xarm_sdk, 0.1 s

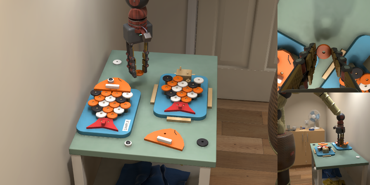R 629 245 863, 2 -3 -100, -45 -89 2, 34. Base. Camera -243 1334 1669, 52 -65 -55, -79 -62 -2
arm.set_servo_cartesian([629.2, 244.8, 863.1, 179.0, -1.6, -26.5])
arm.set_gripper_position(220)
base.move(0.0, 0.0, 0.0)

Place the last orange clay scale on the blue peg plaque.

arm.set_servo_cartesian([577.8, 220.4, 879.9, 175.9, -1.9, -8.9])
arm.set_gripper_position(186)
base.move(0.2, 0.0, 0.0)
